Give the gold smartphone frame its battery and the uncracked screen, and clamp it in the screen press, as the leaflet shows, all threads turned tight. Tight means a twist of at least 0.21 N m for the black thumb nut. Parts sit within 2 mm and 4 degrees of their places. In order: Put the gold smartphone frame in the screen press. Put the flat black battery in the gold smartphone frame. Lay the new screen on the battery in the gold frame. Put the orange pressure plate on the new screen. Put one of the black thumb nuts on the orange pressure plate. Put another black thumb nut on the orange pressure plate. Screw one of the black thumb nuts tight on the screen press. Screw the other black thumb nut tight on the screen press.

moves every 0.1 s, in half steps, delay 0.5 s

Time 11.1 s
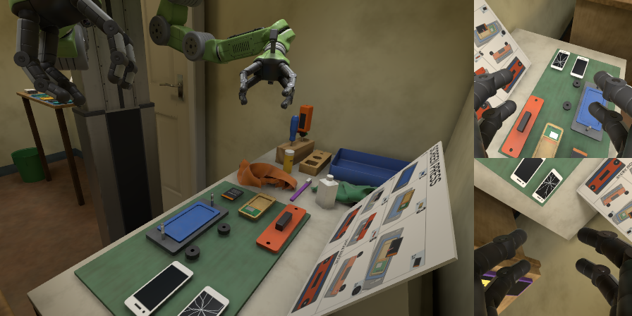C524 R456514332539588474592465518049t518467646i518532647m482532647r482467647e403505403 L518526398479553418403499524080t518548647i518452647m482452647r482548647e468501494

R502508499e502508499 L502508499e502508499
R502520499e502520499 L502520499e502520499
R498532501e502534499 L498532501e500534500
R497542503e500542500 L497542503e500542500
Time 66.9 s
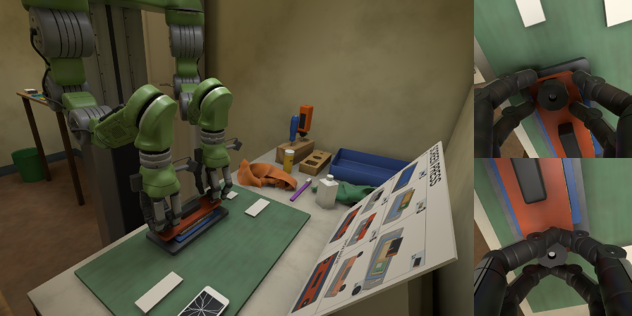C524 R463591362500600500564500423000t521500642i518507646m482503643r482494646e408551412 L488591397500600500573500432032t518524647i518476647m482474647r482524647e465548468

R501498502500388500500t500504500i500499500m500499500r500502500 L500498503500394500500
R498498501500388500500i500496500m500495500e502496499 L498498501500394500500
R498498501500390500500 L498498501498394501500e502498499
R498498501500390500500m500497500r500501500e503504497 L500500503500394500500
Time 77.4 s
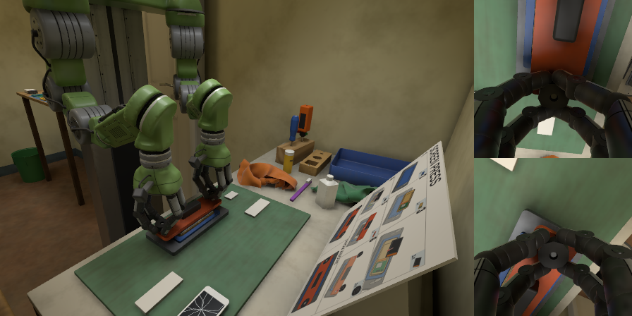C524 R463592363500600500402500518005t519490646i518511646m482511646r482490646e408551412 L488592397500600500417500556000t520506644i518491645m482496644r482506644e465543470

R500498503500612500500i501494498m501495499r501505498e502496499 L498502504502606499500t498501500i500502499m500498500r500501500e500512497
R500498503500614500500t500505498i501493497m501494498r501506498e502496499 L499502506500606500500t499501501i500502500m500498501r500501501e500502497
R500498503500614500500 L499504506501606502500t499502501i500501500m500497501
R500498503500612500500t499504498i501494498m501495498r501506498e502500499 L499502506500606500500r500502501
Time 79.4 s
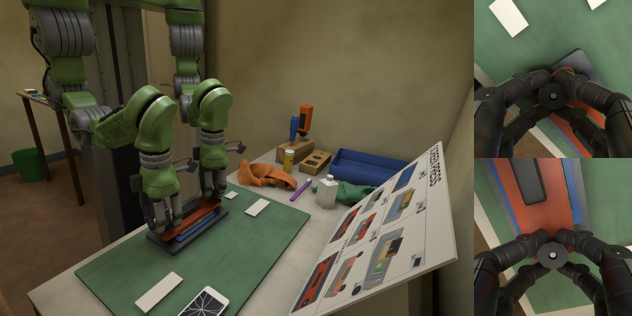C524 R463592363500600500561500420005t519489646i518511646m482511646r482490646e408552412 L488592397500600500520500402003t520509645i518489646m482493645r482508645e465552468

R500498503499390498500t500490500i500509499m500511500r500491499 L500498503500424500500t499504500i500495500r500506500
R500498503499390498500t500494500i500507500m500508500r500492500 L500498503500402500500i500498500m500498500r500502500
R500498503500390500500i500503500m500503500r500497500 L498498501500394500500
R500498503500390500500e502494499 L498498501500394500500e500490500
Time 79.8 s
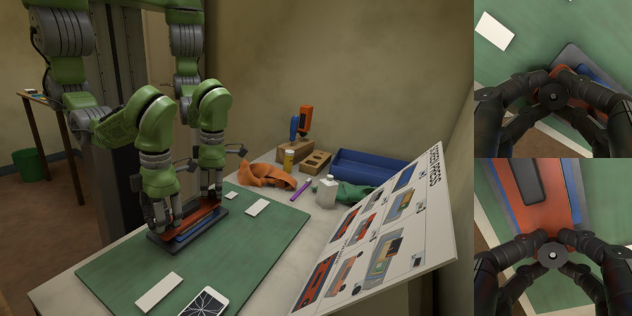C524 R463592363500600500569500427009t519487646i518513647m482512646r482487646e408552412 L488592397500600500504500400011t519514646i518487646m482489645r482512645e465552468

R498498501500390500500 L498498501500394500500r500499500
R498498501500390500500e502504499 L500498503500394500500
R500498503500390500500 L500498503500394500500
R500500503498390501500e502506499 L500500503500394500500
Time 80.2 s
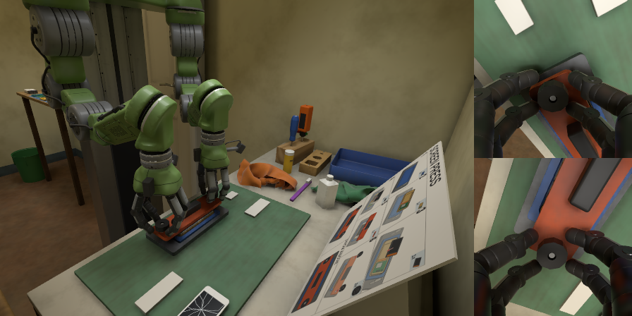C524 R463592363500600500600500496027t519478646i518521646m482522646r482479646e407548413 L488592398500600500550500414028t518522646i518478646m482477646r482522646e465550468

R498498501499392498500 L500500503500396500500t500499500
R498498501500392500500e502504499 L500498503500396500500
R498498501500390500500 L498498501499394498500
R501498502500388500500e502500499 L498498501500394500500e500490500
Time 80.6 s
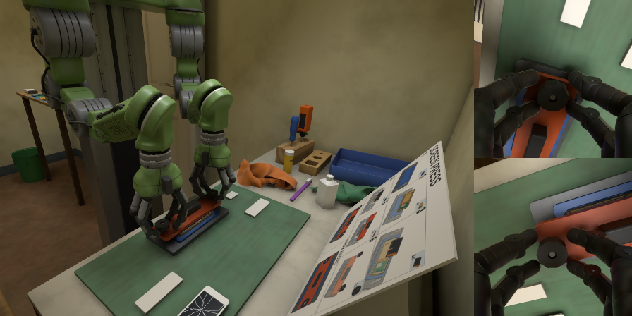C524 R463592363500600500571500570027t519478646i518522646m482522646r482478646e407547413 L488592397500600500597500475028t518522646i518478646m482478647r482522646e465547469

R500500503500388500500e503506497 L500500503500394500500
R500498503499390498500 L500498503500394500500e502502499
R498498501499390498500e502502499 L498498501500394500500
R497500503500390500500e503506497 L498500501500394500500e502500499
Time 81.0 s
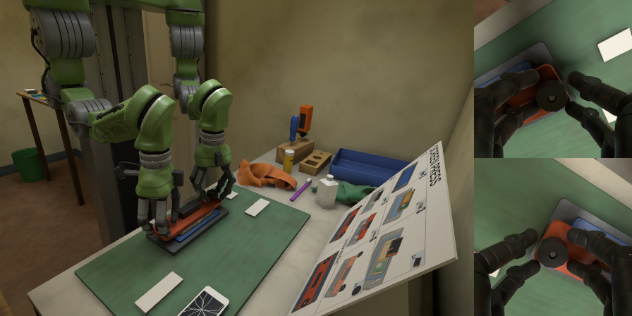C524 R463592363500600500489500599027t519478646i518522646m482522646r482478646e407547413 L488592398500600500582500558027t518521646i518478646m482478647r482522646e464541470

R500498503500390500500e502504496 L500498503500394500500e502500499
R500498503500390500500e503500497 L500498503500394500500e500502500
R500498503499390498500 L500498503500394500500e502504499
R498498501499408498500t500505500i500495500m500496500r500504500e500498500 L500500503500394500500
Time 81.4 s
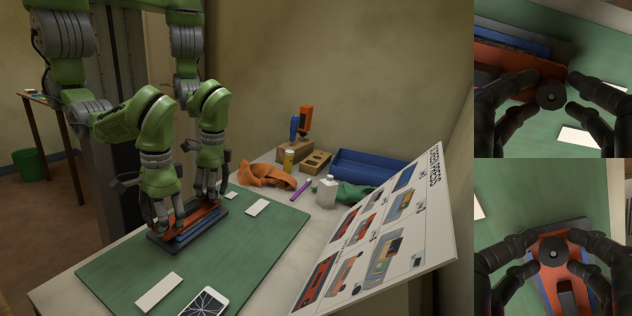C524 R463592363500600500420500560027t519478646i518522646m482522646r482478646e407547413 L488592398500600500517500599027t518521646i518478646m482478647r482521646e464541470

R498498501500440500500t500510500i500490500m500490500r500510500 L498498501499394498500e500500500
R498500501500470500500t500503499i500494498m500495499r500505499 L500500503499394498500
Rt500512495i500480492m500480493r500520493 L500498503500394500500e502500499
R500498503500498500500t500502500i500497500m500498500r500502500 L498498501500412500500t500495500i500505500m500506500r500495500
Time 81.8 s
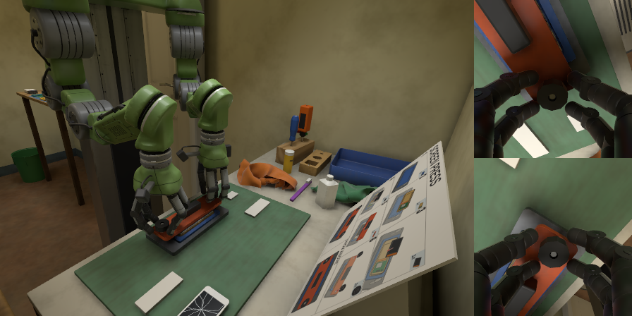C524 R463592363500600501400500493027t519478646i518522646m482522646r482478646e407548413 L488592398500600501451499587027t518521646i518478646m482478647r482521646e465541470

Rt500501502i500504502m500499502r500496502 L498498501500442500500t500490500i500510500m500510500r500490500
Rt500499502m500501502 L500498503500470500500t500493498i500511497m500512497r500489497
Rt500505498i500489496m500489496r500511496 L500500503t500499500i500501500m500501500r500499500
Rt500519491i500470485m500472485r500530485 Lt500501500i500503500m500502500r500498500
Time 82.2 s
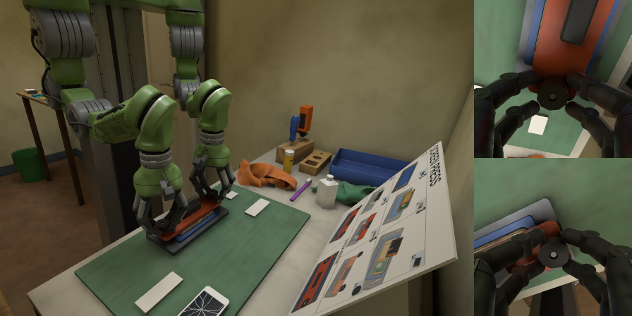C524 R463592363500600500415500447013t519485646i518515646m482516646r482484646e407547413 L488592398500600500404500527027t518521646i518478646m482478647r482521646e464540470

Rt500517491i500471486m500474486 Lt500492497i500511496m500510496r500490496
Rt499514493i500475487m500478488r500523488 Lt500485494i500521491m500521491r500480491
Lt500486494r500481491
R501496502499524498500 L500498503499522498500t500483492i500523487m500523487r500479489
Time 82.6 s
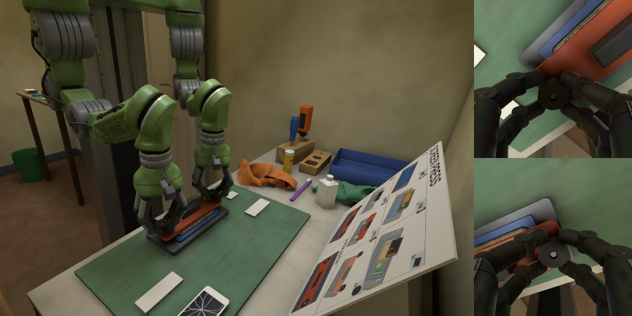C524 R463592363500600501416500446011t519487646i518515646m482513646r482485646e407547413 L488592398500600500402500480012t518514646i518485646m482486646r482514646e465539470

R501498502500568500500m500479488r500522488 L500498500498564501500t500481490i500526485m500526485r500476486
R500498500500600500500t499512494i500477488m500480489r500521489 L500498500500594500500t500483491i500525486m500524486r500477487
R500498500500610500500t499511494i500478489m500482490r500519490 L500498500500604500500i500525486
R500498500500612500500t499510495i500479490m500483491r500519491 L498498501500608500500t499482490i500527484m500524485r500475485
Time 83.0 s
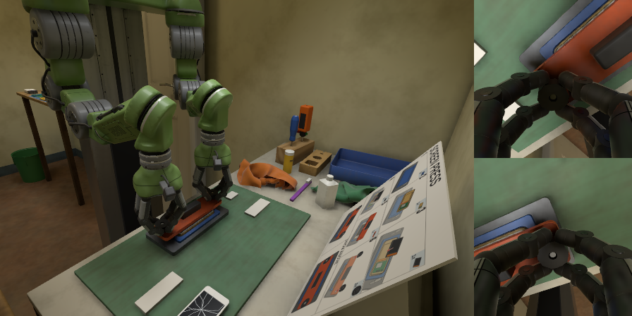C524 R463592363500600501416500446002t519492644i518510645m482507644r482492644e407547413 L488592398500600501402500480005t518511645i518490645m482491645r482508644e464539470

R500498500500610500500i500480490r500518491e503498497 L498498501500608500500t499480489i500530482m500526483r500473483e502528493
R500498500498610501500t499510495e500490500 L498498501500606500500i500531481m500527483r500472483e501520494
R500498500498612501500m500483491r500517491 L498498501500606500500m500525484r500473483
R500498500500612500500e502500499 L498498501500606500500i500529483m500525485r500474484
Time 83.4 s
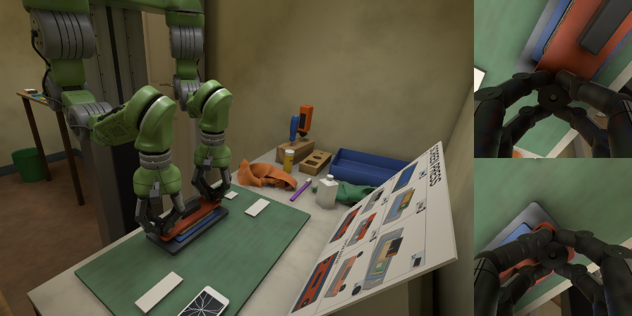C524 R463592363500600500400500495002t519492644i518510645m482507644r482492644e408551412 L488592398500600500404500528003t519510644i518490644m482493644r482507644e465542470

R500498500500610500500i500481491m500484492r500517492 L498498501500606500500t499482490i500528483m500524486r500475485
R498498501500610500500e500496500 L498498501500606500500
R498498501500610500500e500496500 L498498501500606500500t499483491i500527484m500522487r500476486e502508496
R498498501500610500500 L498498501500606500500r500477486
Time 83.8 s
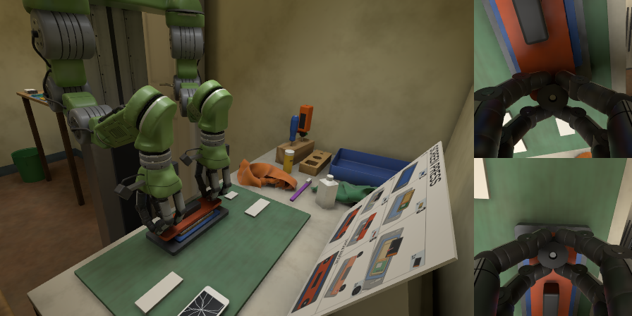C524 R463592363500600500421500561002t519492644i518510645m482508644r482492644e408551412 L488592398500600500444500583002t519509644i518490644m482494643r482506643e465546469

R498498501500610500500t499509496e500500500 L497498503500606500500
R498500501500612500500e500494500 L498498504500606500500i500526485m500521488e500506497
R498498501500612500500m500485492r500516492e500496500 L498498504500606500500
R498498501500610500500i500482491e502500499 L498498504499606498500e500504497
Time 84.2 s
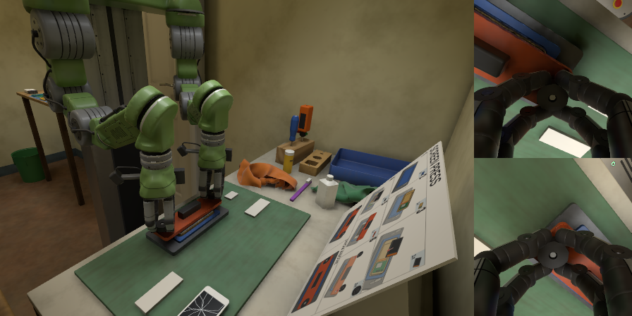C524 R463592363500600500490500600002t519492644i518510645m482508644r482492644e408551412 L488592397500600500519500598002t519509644i518490644m482495643r482506643e465549469

R500500503500610500500 L498498504499606498500
R500500503500610500500t499508496i500483492m500486493r500515493e502504499 L498498504500606500500t499484492r501478487e500500500
R500498503500610500500m500487494e498494501 L498498504500606500500
R500498503500610500500i500484493 L501498504500606500500e502498499
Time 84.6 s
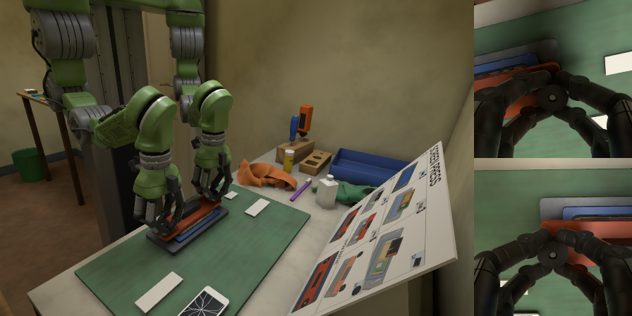C524 R463592363500600500573500568003t519491645i518510645m482508644r482492645e408551412 L488592397500600500588500548002t519509644i518490644m482494644r482506643e465551468

R500498503500610500500t499509495i500483492m500486493e503506497 L501498504499606498500i501525486m501520489e500494503
R500500503500596500500t499510495r500516492e502498499 L501498504499606498500i501525486m501519489r501479488
R500500503500566500500 L501498504500606500500t499485492i501525486m501519489r501479488e502502499
R500498503500542500500t500505498i500491497m500493497r500508497 L501498504500592500500i501524487m501519490r501479488
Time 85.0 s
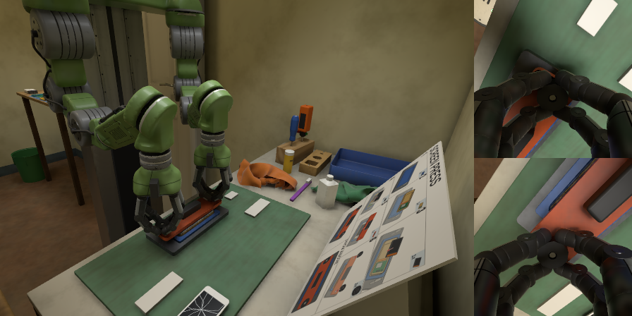C524 R463592363500600500600500494003t519491645i518510645m482507644r482491645e408551412 L488592397500600500596500473003t519509644i518490644m482494643r482506643e465552468

R500498503500528500500t500500501i500499500m500500501r500500501 L501498504500564500500i501524487m501518490r501479488e503494500
R500498503500510500500t500499500i500501500m500501500r500499500 L503498503500540500500t499492497i500513495m500510496r500489495
R500498503500488500500t500498500i500502500m500501500r500499500 L503498503500526500500t500499500i500501500m500501500r500499500
R500498503500458500500t500498499i500502499m500501499r500499499 L503498503499510498500t500501500i500499500m500499500r500501500
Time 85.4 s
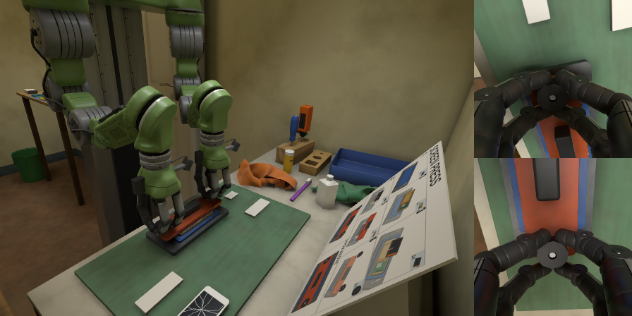C524 R463592363500600500575500434003t519491645i518510645m482508644r482491645e408551412 L488592397500600500557500418003t519509644i518490644m482494644r482506643e465552468

R501498502499422498500t500497500i500502500m500502500r500498500 L503498503500490500500t500501499i500499499m500499499r500501499
R501498502499398498500t499491501i500507500m500511501r500491500 L503498503500458500500t500502499i500499499m500498499r500501499
R500498503498392501500t499489501i500509500m500514501r500489500 L503498503500422500500t500502499i500498499m500498499r500502499
R501498504498390501500t499488501i500508500m500513501r500491500 L503496503500400500500t499508501i500492501m500489501r500511502
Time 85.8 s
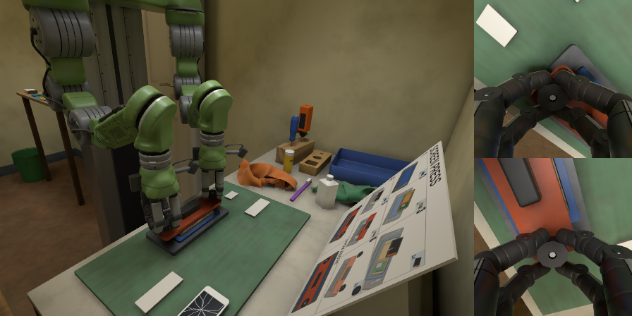C524 R463592363500600501560501420006t520489645i518512646m482510645r482489646e408551412 L488592397500600500507500400004t519510645i518490645m482494644r482507644e465551468

R500498503500388500500t499496501i500504501m500505501r500496501e500494500 L501496504500392500500t499509502i500489502m500486502r500514503e501488502
R500498503500390500500t500500501i500501501m500500501 L501496504499390498500t499506501i500488502m500485502r500515503
R500498503500390500500e502502499 L500500503500392500500t500503501i500494501m500491502r500507502
R500498503500390500500t500502500 L498500501500394500500i500499500m500498501r500501500
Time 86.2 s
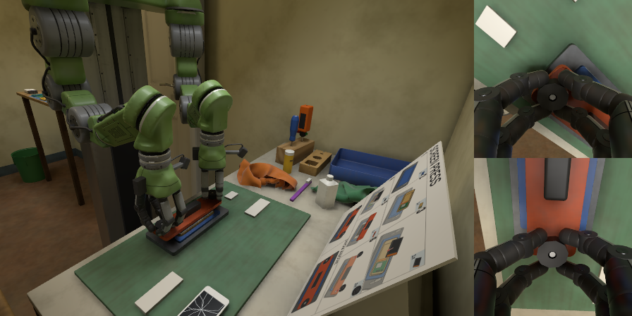C524 R463592362500600500590500457013t520486645i518515646m482512645r482486646e408550412 L488592397500600500516500401008t519512645i518488645m482492644r482508644e465551468

R498500501500390500500e502504499 L498500501500394500500i500502500m500502500r500498500
R498500501500390500500 L500498503500394500500m500503500
R498498501500390500500e502502499 L500498503500394500500
R500498503500390500500e502504499 L500498503500394500500e500490500
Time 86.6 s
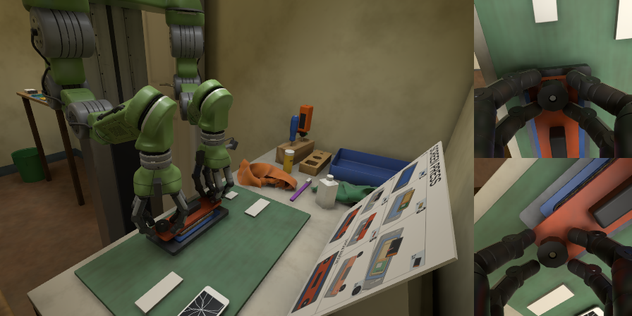C524 R463592363500600500589500546029t518477647i518522647m482522647r482478646e407547413 L488592397500600500585500448027t518521646i518477646m482478646r482522646e465547469

R500498503499390498500e502504499 L500500503500394500500e502502499
R500498503500390500500e500500500 L498500501500394500500e502506499
R498498501500390500500 L498498501500394500500
R498498501500390500500e502502499 L498498501500394500500
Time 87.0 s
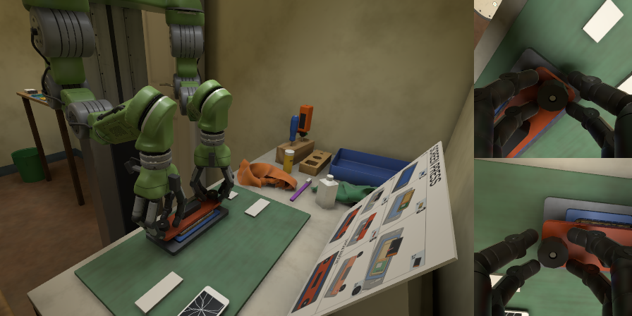C524 R463592363500600500528500596027t518478647i518522647m482521647r482478646e407547413 L488592397500600500597500523027t519522647i518478646m482478646r482521646e465542470

R498498501499390498500 L500498503500394500500
R500498503499390498500e500502500 L500498503500394500500e500498500
R500498503500388500500e500500500 L500498503499394498500
R500500503500388500500e503504497 L500500503500394500500e500504500
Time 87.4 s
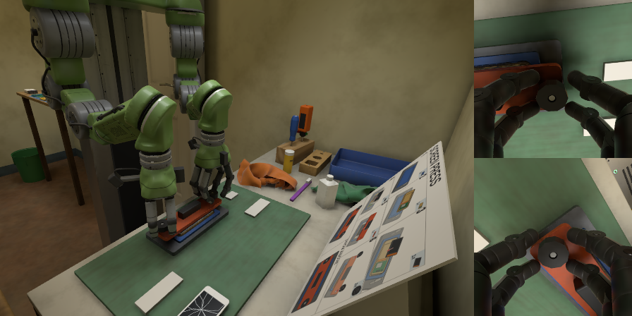C524 R463592363500600500450500587027t518478647i518522647m482521647r482478646e407547413 L488592397500600500553500585027t519522647i518479646m482479646r482521646e465542470

R500496500500390500500e502500499 L498498501500394500500e502506499
R498500501500410500500t500505500i500494500m500495500r500505500 L500500503500394500500
R500496503499440498500i500490500r500510500 L500496500499394498500
R498500504500470500500t500505500i500495500m500494500r500510500 L500500503500394500500
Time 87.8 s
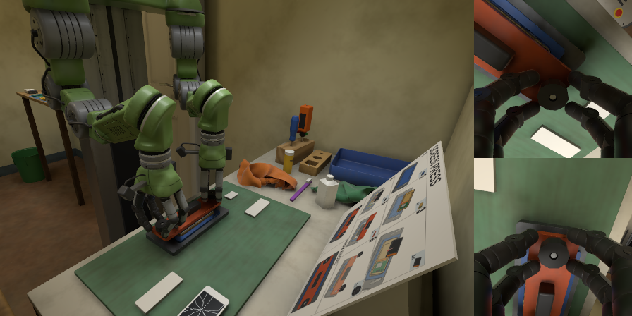C524 R463592363500600500406500533027t518478647i518522647m482521647r482478646e407547413 L488592397500600501487499599027t519522647i518479646m482479646r482521646e465540470

R500498503500488500500t500505500i500494500m500494500r500505500 L498498501500394500500
Rt500505500m500495500r500503500 L498498501500412500500t500495500i500505500m500505500r500495500
Rt500504499i500493498m500494498r500506498 L500498503499442498500t500490500i500510500m500510500r500490500
R498500501t500511494i500481491m500482491r500519491 L500500503499470498500t500492498i500511497m500511497r500489497
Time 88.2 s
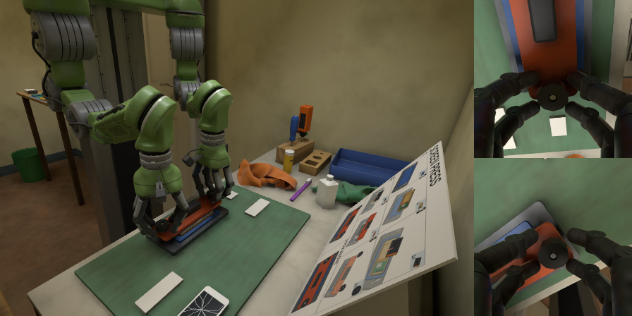C524 R463592363500600500411500454023t518481647i518520647m482520647r482480646e407547413 L488592397500600500415500553027t519522647i518479646m482479646r482521646e465539470

Rt500518490i500471484m500471484r500529484 Lt500499500i500501500m500501500r500499500
Rt500511495i500481490m500481491r500521490 L498498501500498500500t500501500i500499500m500502500r500498500
Rt500507497i500485493m500486494r500517492 Lt500489496i500514495m500513495r500487495
Rt500508496i500483491m500484492r500520490 Lt500479491i500528486m500528486r500472486
